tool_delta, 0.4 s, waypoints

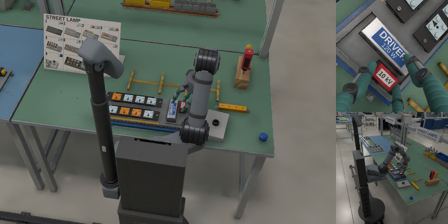R 110 1373 1235, -36 93 5, -92 -37 13, 58. Base. Camera 1453, 3 76 65, 100 -3 0

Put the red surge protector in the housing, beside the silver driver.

R500498504500500500513 B500500500
